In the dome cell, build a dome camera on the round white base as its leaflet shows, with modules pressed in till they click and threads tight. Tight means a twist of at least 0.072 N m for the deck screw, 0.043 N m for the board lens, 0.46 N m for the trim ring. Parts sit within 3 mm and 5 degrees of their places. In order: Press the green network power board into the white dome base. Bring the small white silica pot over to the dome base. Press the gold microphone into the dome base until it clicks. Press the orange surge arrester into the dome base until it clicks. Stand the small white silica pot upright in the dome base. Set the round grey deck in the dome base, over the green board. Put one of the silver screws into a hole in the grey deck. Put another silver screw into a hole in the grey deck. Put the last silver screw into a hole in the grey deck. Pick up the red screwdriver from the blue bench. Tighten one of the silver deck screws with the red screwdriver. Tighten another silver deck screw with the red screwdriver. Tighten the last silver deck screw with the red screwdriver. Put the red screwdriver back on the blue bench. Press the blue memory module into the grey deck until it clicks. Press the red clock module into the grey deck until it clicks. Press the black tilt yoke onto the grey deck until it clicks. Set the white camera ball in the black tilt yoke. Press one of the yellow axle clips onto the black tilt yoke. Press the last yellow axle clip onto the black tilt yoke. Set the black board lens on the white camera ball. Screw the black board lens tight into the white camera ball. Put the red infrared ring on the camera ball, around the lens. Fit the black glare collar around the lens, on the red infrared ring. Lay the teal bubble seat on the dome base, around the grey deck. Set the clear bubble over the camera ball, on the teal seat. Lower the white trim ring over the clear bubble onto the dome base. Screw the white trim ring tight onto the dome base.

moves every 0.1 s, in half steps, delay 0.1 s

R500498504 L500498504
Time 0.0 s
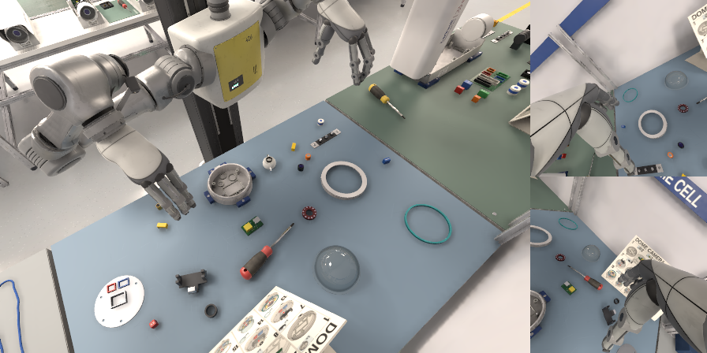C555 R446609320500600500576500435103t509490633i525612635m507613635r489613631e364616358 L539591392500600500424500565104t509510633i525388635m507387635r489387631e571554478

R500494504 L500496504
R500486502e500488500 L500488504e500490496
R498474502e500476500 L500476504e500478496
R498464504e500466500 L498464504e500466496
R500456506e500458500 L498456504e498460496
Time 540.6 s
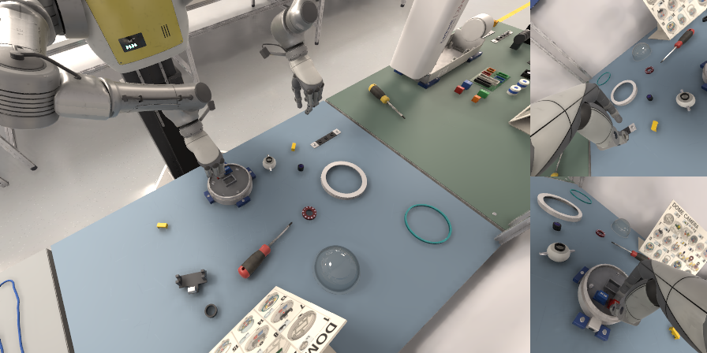C555 R457663370501600500556500417000t517539633i517560635m507549568r489547560e399560338 L525638415500600500441500581010t516468635i516431636m507453580r489456571e539531494

R496498500t504534484
R496494500t504534484
Rt504534483
R496494500t504534483
Rt504534483
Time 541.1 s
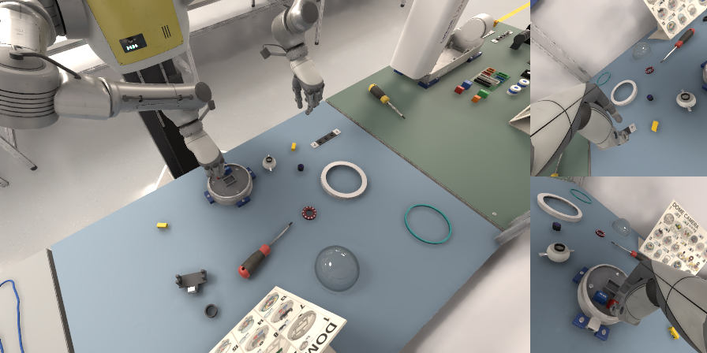C555 R457662370500600500556500417000t517539633i517560635m507549568r489547560e399559338 L525639414500600500441500581010t516468635i516431636m507453580r489456571e539531495

Rt504534483
Rt504534483
Rt504534483
Rt503526489i505473487
R496498502t501509497i502490496
R496500504t500499500i499500500
Ri499500500
R496500502t500499500i500500499
Rt500499500i500500499
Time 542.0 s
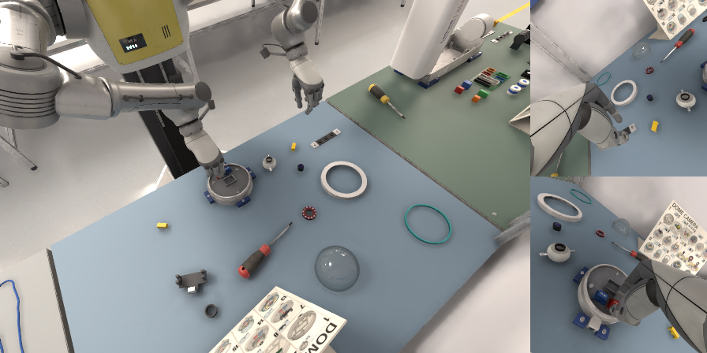C555 R457662370500600500556500417002t516537634i517563636m507549568r489547560e399559338 L525638414500600500441500581010t516468635i516431636m507453580r489456571e539531494

Rt500497499i500502499
Rt499495500i499505500m500499503r500499503
Rt499496501i499506500m500498505r500497506
Rm500499508r500497507
Ri500501500m500500504r500498507
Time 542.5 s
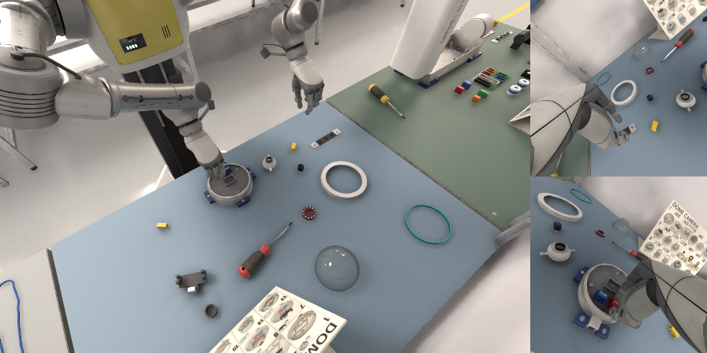C555 R457662371500600500556500417007t516534633i517568635m507547572r489545564e399559338 L525638414500600500441500581010t516468635i516431636m507453580r489456571e539531494

R496498500i500501501m500500502r500499505
R496488500m500500502
R498476502t499497501r500500502
R498464502m500500502
R498460500t500499500m499500502
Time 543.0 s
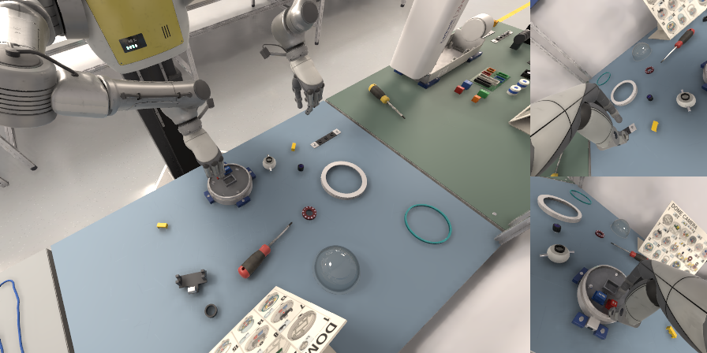C555 R457660371500600500556500417009t516532634i517569636m507547576r489543571e399557338 L525639414500600500441500581010t516468635i516431636m507453580r489456571e539531494

R498472500t500501500m499500502
R498488500m500500502
Rm500500502
hold
hold
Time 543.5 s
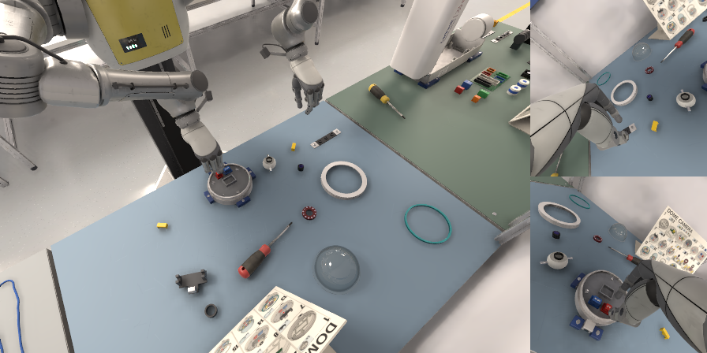C555 R457655370500600500556500417009t516532635i517569636m507547579r489543571e397553337 L525638414500600500441500581010t516468635i516431636m507453580r489456571e539531494

Rt499496501i500506501m500500505
Rt497483502i500520502m499506524
Rt495468501i502532501m498530547
Rt494464497i505534498m498554548
Rt496473496i508524497m500559530
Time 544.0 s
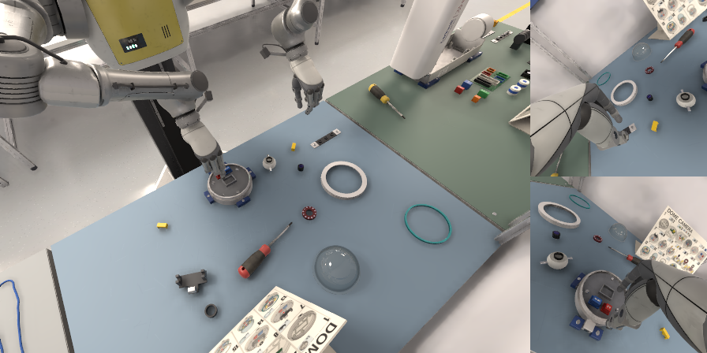C555 R457655371500600500556500417066t511504636i519601637m504572626r489543571e398553337 L525638414500600500441500581010t516468635i516431636m507453580r489456571e539531494

Ri507512497m502536508
Ri504504499m502518500
hold
R496498500500502500500t501504501i501501500m501497501
R496498494500512500500t501507501i500496500m500494500
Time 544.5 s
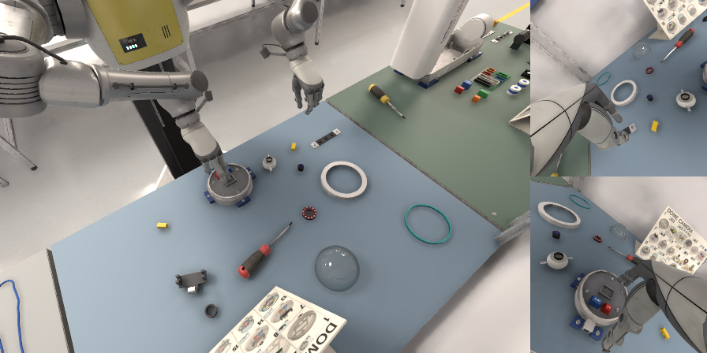C555 R457655371500600500556500417103t509490633i525612635m506612635r489543571e398553337 L525638414500600500441500581010t516468635i516431636m507453580r489456571e539531494

R496498486500526500500i500492500m500495500
R494500476500544500500t501504500i500496500m500496500
R494500468498558500500t501503500i500496500m500495500
R494500464498566500500t501503500i500497500
R492498462500570500500t500504500m500498500
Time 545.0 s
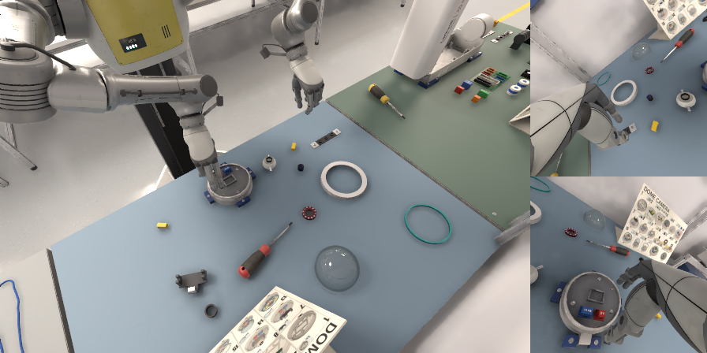C555 R456655365500600500523500403089t510498634i525604636m507603635r489543571e399556338 L525638414500600500441500581010t516468635i516431636m507453580r489456571e539531494

R492498460500570500500t500516501i500492501m500493500r500500497
R492500460498570500500t500499500i501500500m500499500r500501500
R492500460498572500500t500497500i500501500m500501500r500500501
R492500462500572500500
R494498460500570500500
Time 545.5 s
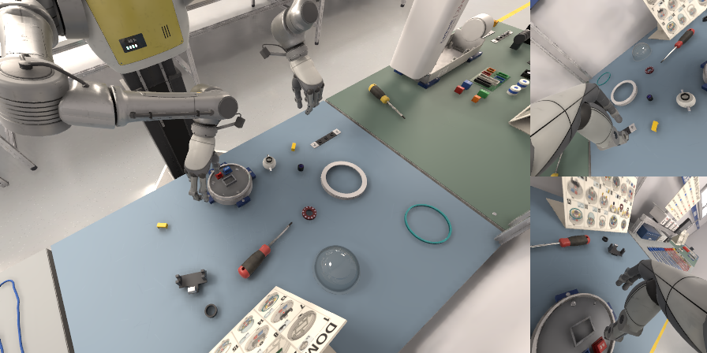C555 R454655354500600500459500409083t511502634i526601636m507601635r489544571e401564339 L525638414500600500441500581010t516468635i516431636m507453580r489456571e539531494

R492500460500570500500e510516506
R492500460500570500500e514504508
R492498462498570500500e514498508
R492498462500570500500e510502506
R492498460500570500500
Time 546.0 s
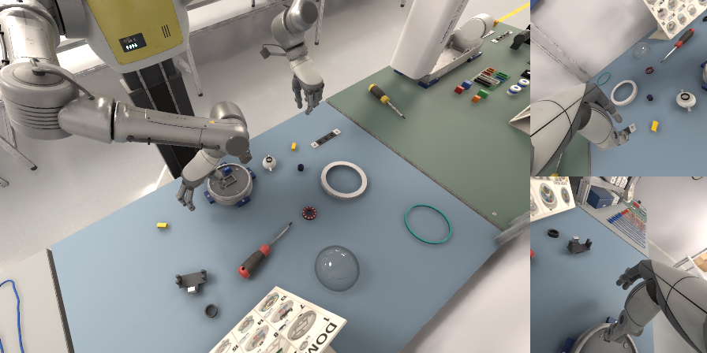C555 R453655344500600499412499452084t510500634i525601636m507602635r489543572e403567340 L525639414500600500441500581010t516468635i516431636m507453580r489456571e540531494

R492498458500570500500
R492500460500570498500
R492500462500570498500
R492498462498570500500
R492500462498570500500
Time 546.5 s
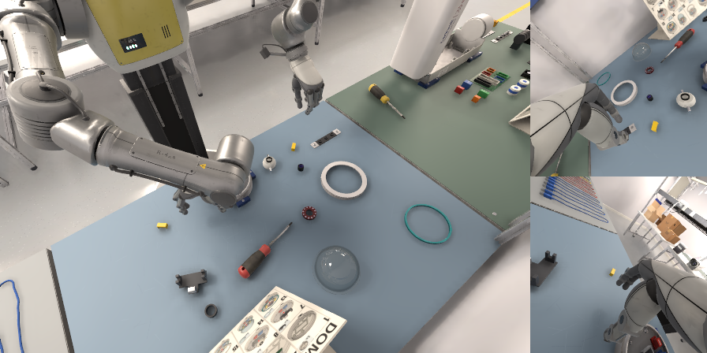C555 R452655333499600500401499516084t510500634i525601636m507602635r489543572e401573339 L525638414500600500441500581010t516468635i516431636m507453580r489456571e539531494

R492500460500570498500
R490500460500570498500
R490498460500570498500
R492498462498570498500
R492500462498570498500
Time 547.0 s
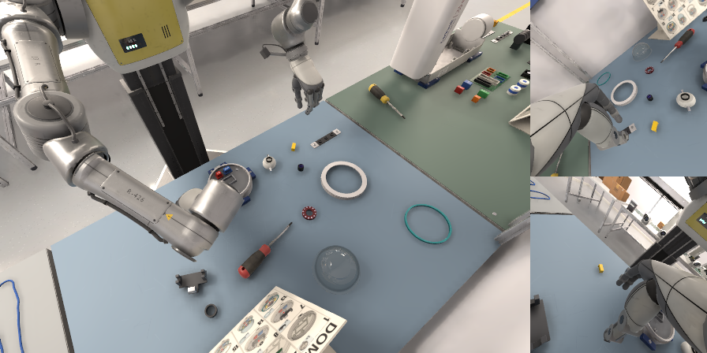C555 R451655322499600500432499573084t510500634i525601636m507602635r489543572e399581339 L525638414500600500441500581010t516468635i516431636m507453580r489456571e539531495

R492500462500570498500
R490500462500570498500
R490498464498570500500
R490500464498570500500
R492498462498570498500
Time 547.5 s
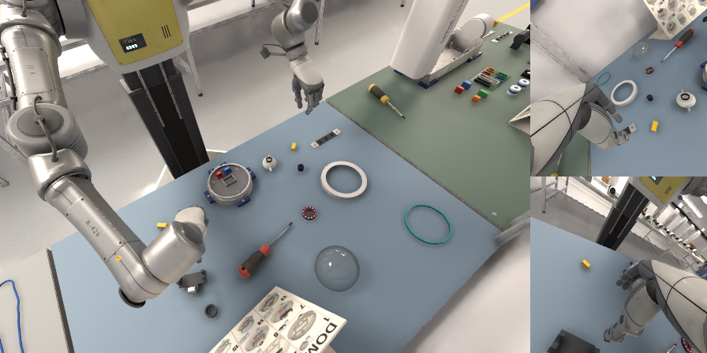C555 R449655312499600500490500599084t510500634i525601636m507602635r489543572e393586337 L525638414500600500441500581010t516468635i516431636m507453580r489456571e539531495

R492498462498572496500
R492498464500570496500
R490500464500570498500
R492498464498570498500
R494498464498572498500
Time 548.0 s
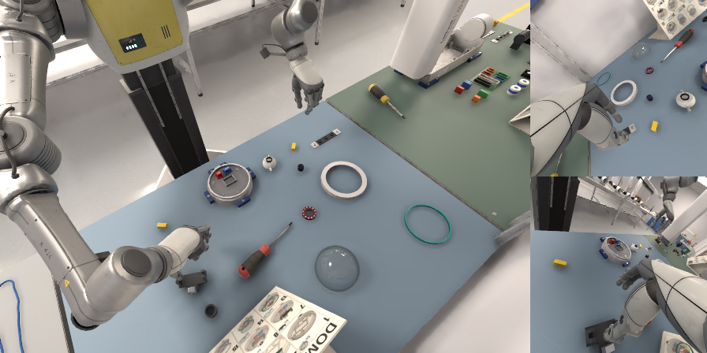C555 R448655301499600501553500585084t510500634i525601636m507602635r489543572e378589333 L525638414500600500441500581010t516468635i516431636m507453580r489456571e539531495

R492498464498570498500
R494498466498568496500
R494498470498560496500
R494498474498552498500
R496498480498542498500
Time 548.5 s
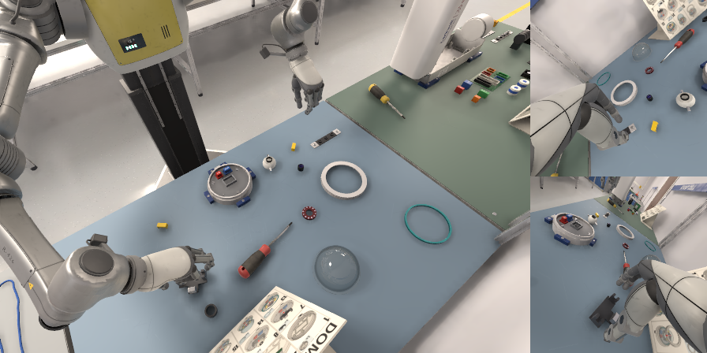C555 R446655291499600501592500540084t510500634i525601636m507602635r489543572e361589330 L525638414500600500441500581010t516468635i516431636m507453580r489456571e539531495

R498498486498532498500
R498498492498520498500
R498498496498512498500
hold
hold
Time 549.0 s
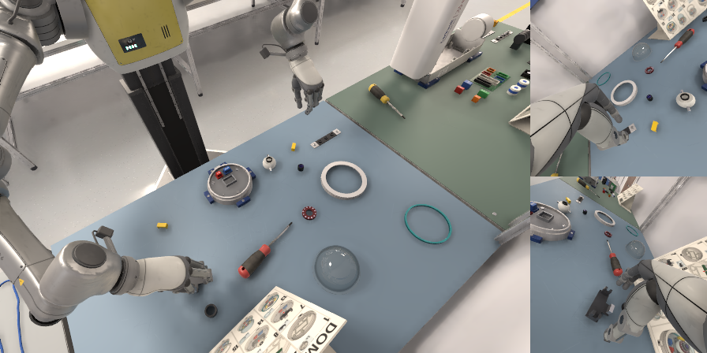C555 R446655288500600500598500518084t510500634i525601636m507602635r489543572e354588329 L525638414500600500441500581010t516468635i516431636m507453580r489456571e539531495

hold
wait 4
R500498504
hold
hold
hold
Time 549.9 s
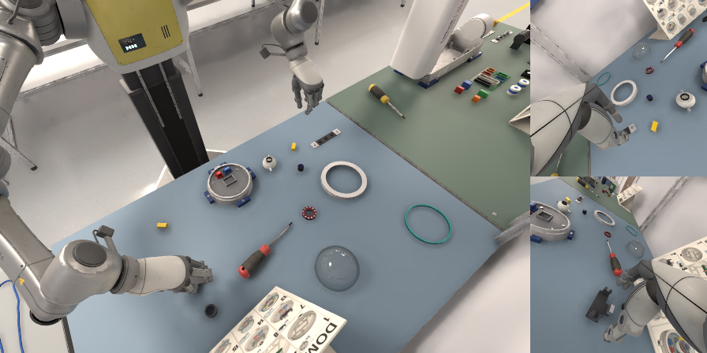C555 R446655288500600500598500518084t510500634i525601636m507602635r489543572e354588329 L525638414500600500441500581010t516468635i516431636m507453580r489456571e539531495

R502512518
R504530530500500502500
R502540528
R500540516
R498534508
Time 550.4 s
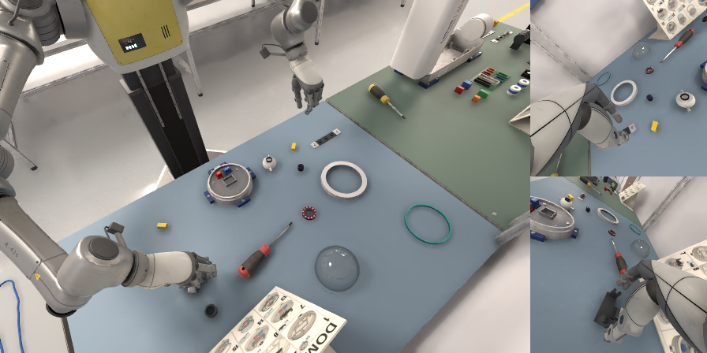C555 R447662292499600500598501518084t510500634i525601636m507602635r489543572e354590330 L525638414500600500441500581010t516468635i516431636m507453580r489456571e539531495

R498522504
R500510502
hold
R498498502
hold
Rt500499500m500498500
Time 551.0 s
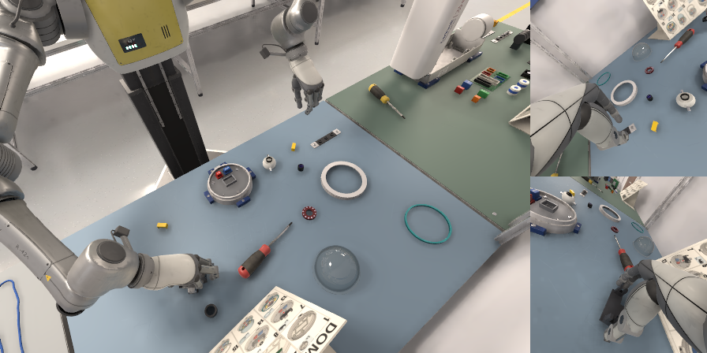C555 R447666293499600500598501518084t510500634i525601636m507602635r489543572e355593330 L525638414500600500441500581010t516468635i516431636m507453580r489456571e539531495

Rt500502500i500497500m500495500
hold
Ri500496500m500495500
Rt500502500i500496500m500495500
Rm500495500
Rt500502500i500496500m500495500
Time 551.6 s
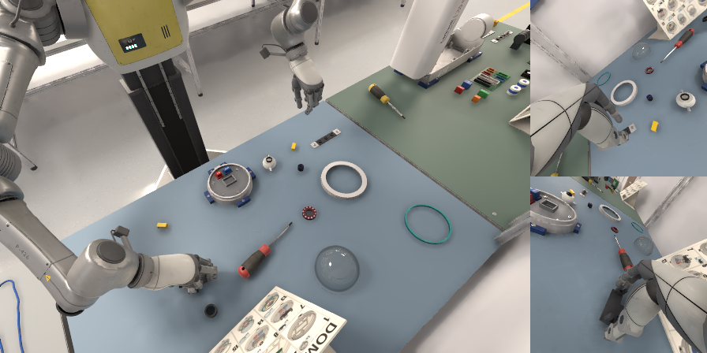C555 R447666293499600500598501518077t511503634i525597636m507595635r489543572e354593330 L525638414500600500441500581010t516468635i516431636m507453580r489456571e539531495

Ri500496500m500495500
Rt500502500m500495500
Ri500496500m500495500
Rt500498500i500496500m501500500
Ri500496500m500501500
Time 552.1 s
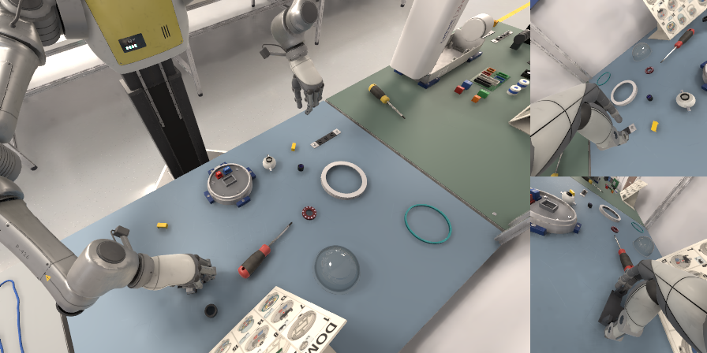C555 R447666293499600500598501518069t511504634i525591636m507588636r489543572e354593330 L525638414500600500441500581010t516468635i516431636m507453580r489456571e539531495

Rt500498500i500496500
Rt500498500i500496500
Rt500498500i500495500
Rt500502500i500498500m500498500
Rt500515500i500494499m500492498r500500497
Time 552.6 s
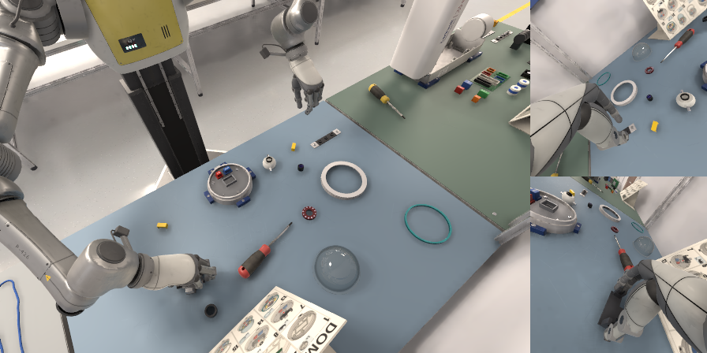C555 R447666293499600500598501518070t510501634i525585636m507590636r489543572e354593330 L525638414500600500441500581010t516468635i516431636m507453580r489456571e539531495

Rt501527499i499489498m500487497
Rt501529498i499486497m500487497r500500497
Rt501529497i499483497m500486497r500500497
Rt501529497r500500497
Rt501529497r500500497
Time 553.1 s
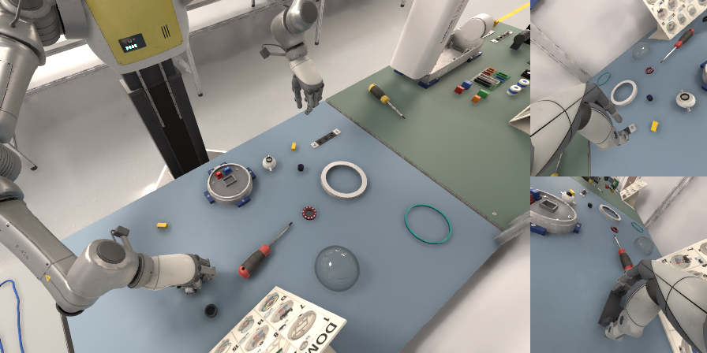C555 R447666293499600500598501518064t511505634i526585635m507586635r489543567e354593330 L525638414500600500441500581010t516468635i516431636m507453580r489456571e539531495

Rt501529497r500500497
Rt501529497r500501497
Rt501529498r500501497
Rt501529498r500501497
Rt501529498r500501498
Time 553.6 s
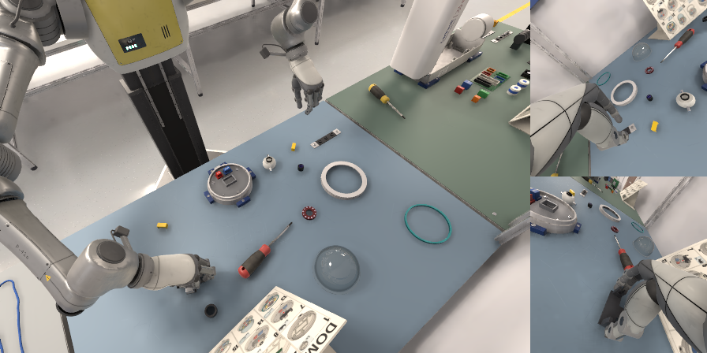C555 R447666293499600500598501518064t511504634i526584635m507585635r489544563e354593330 L525638414500600500441500581010t516468635i516431636m507453580r489456571e539531495

Rt501529498
Rt501529498r500502499
Rt501529498
R498496502t501529498
R498488502t501529498
R498478502t501529498
R500462508500498500500t501529498
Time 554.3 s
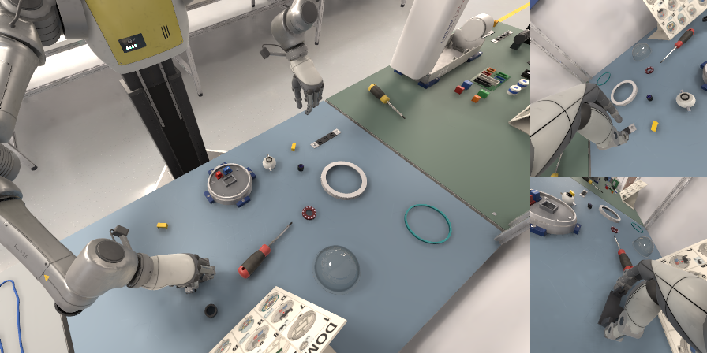C555 R447665293499600500598501518064t511504634i526584635m507585635r489547560e354593330 L525638414500600500441500581010t516468635i516431636m507453580r489456571e539531495

R504450520500496500500t501529498
R510448548500492500500t501529498
R516456578500488500500t501529498
R522468598500484500500t502529498e492488498
R526480610502480500500t502529498e506494498
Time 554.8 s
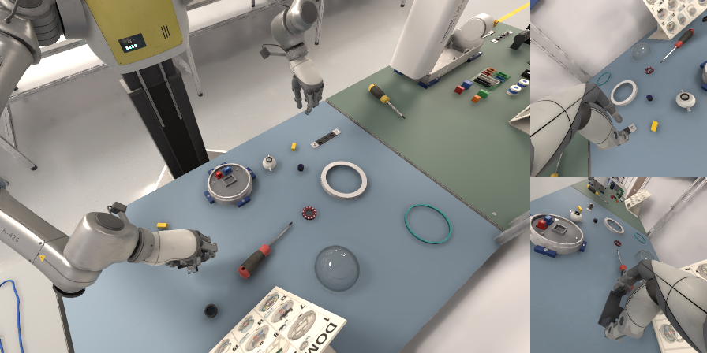C555 R450654304500600499597501525064t511504634i526584635m507585635r489547560e350585329 L525638414500600500441500581010t516468635i516431636m507453580r489456571e539531495

R526490614502480500500t502529498e514496498
R528494614502480500500t502529498
R526498616502482500500t502529498
R526498614502482500500t502529498
R526498612502480500500t502529498
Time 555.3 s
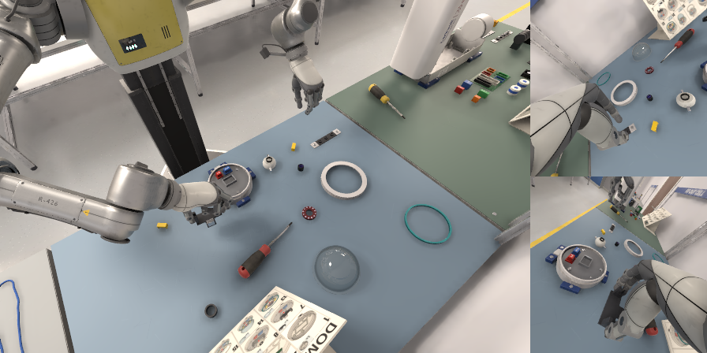C555 R457652334499600499591501541064t511504634i526584635m507585635r489547560e352583328 L525638414500600500441500581010t516468635i516431636m507453580r489456571e539531495

R526498608502480500500t502529498
R522498596502484500500t502529498i497484498
R518496582502486498500t502529498
R514498566502490498500t502529498
R508498550500492500500t502529498
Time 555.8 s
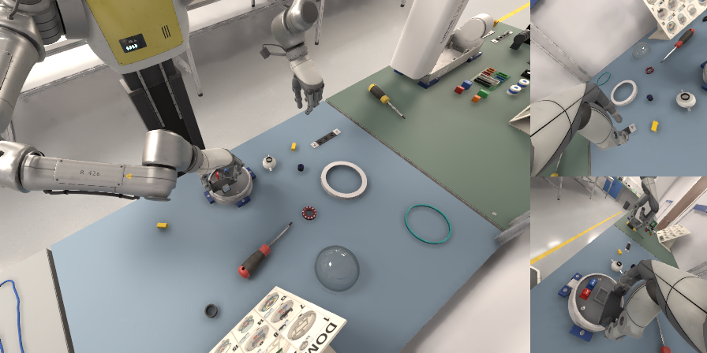C555 R464652359500600500584500555064t511504634i525584636m507585635r489547560e362582328 L525639414500600500441500581010t516468635i516431636m507453580r489456571e539531495

R506498534500494500500t502529498i499484497
R504498522t502529498
R500498510t502529498
Rt502530498
Rt502530498
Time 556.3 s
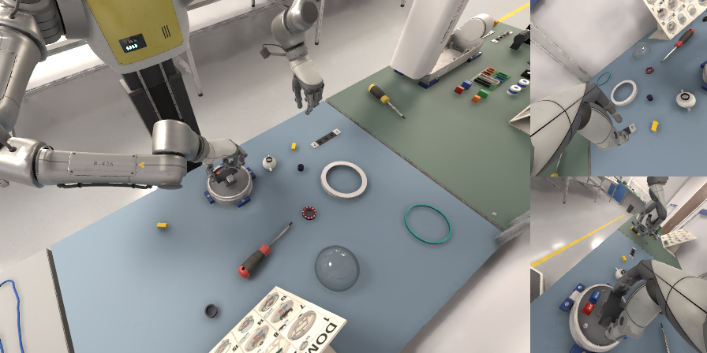C555 R465652365500600500582500557064t511504634i526584636m507585635r489547560e366582329 L525638414500600500441500581010t516468635i516431636m507453580r489456571e539531495

Rt502530497
Rt502530497
Rt502530497
Rt502530498
Rt502530498
Rt502530498
R496498500t502530498
Rt502530498
Rt502530498
Rt502530498
Rt502530498
R502506502t502530498
R508522506498504500500t502530498
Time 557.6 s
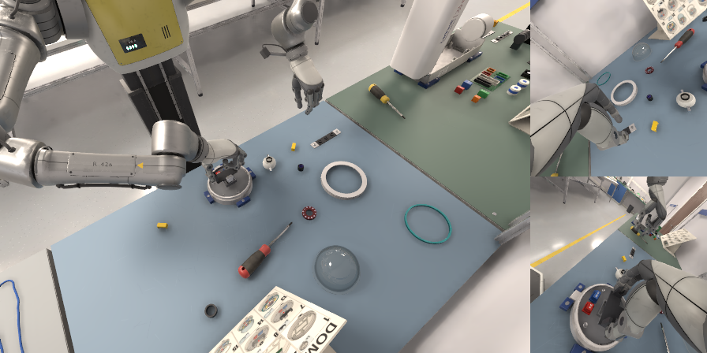C555 R465652365500600500582500557064t511504634i526584636m507585635r489547560e366582329 L525638414500600500441500581010t516468635i516431636m507453580r489456571e539531495

R508528508t502530498
R502524506t502530498
R498518502t502530498
R498514500500500500500t502530498
R498508500t502530498
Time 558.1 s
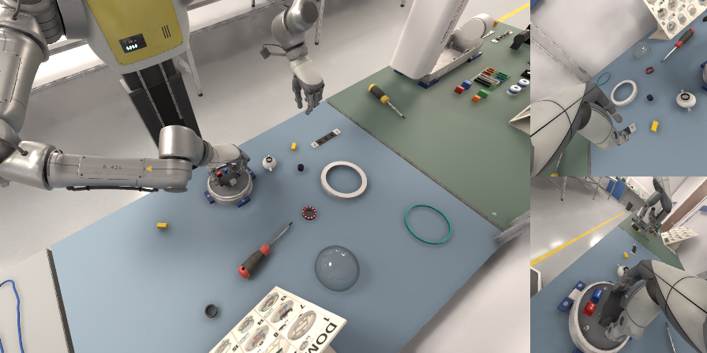C555 R467658366500600499583501556064t511504634i526584635m507585635r489547560e368585330 L525639414500600500441500581010t516468635i516431636m507453580r489456571e539531495

Rt502530498
Rt502530498m499488498
Rt502530498
Rt502530498
Rt502530498
Rt502530498m500488497
R496504502t503538495i498481496m500484496
R496508500t503540495i498480496m500483496
R496514500t503542493i498478495m499481495
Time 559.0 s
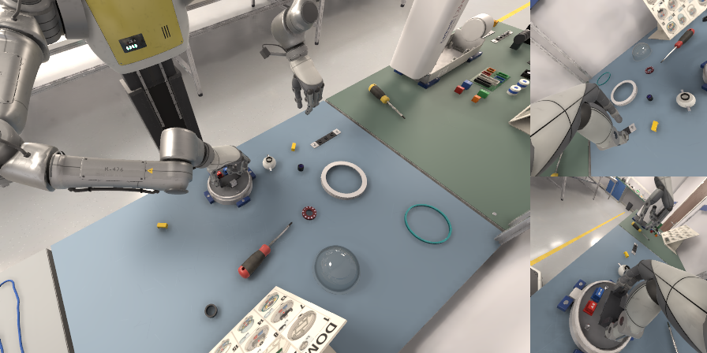C555 R467660366500600499583501556064t511504634i526584635m507585635r489547560e368586330 L525638414500600500441500581010t516468635i516431636m507453580r489456571e539531495

R496518500t503542493
R496522500t503543493
R496522500t503543494i498479496m499481495
Rt503543494
Rt503543493
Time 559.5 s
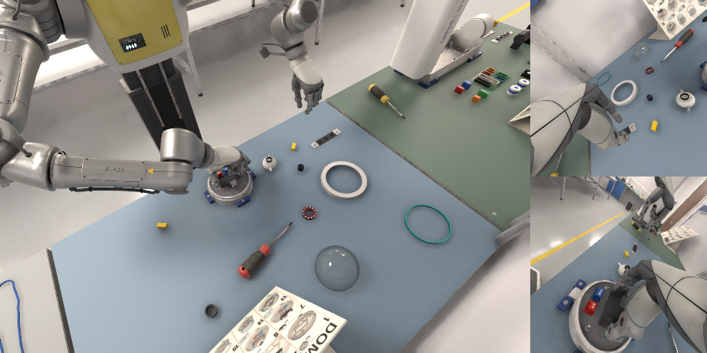C555 R467660366500600499583500555063t511504634i527583635m507583634r489547560e369587330 L525638415500600500441500581010t516468635i516431636m507453580r489456571e539531494

Rt503543493i497480496
Rt503543493
Rt503543493
R494514500t503543493
R496506500t503543493
R496498500t503543494
R496494500t503543494
R496492500t503543494
Rt503543494
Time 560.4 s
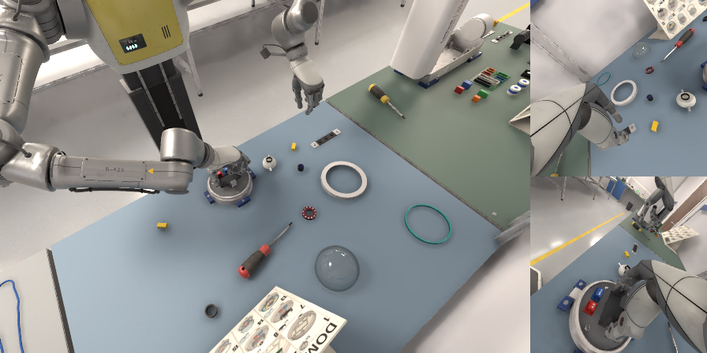C555 R467660366499600500583501556063t511504634i526583635m506584635r489547560e368586330 L525639414500600500441500581010t516468635i516431636m507453580r489456571e539531495

Rt503542493
Rt503542493i498478495m500480494
Rt503542493
Rt503542493
Rt503542493
R494494500t501522499i499489498m500490497
R488498496t500499500i499500500m500499500
R486500494i500501500m500501500
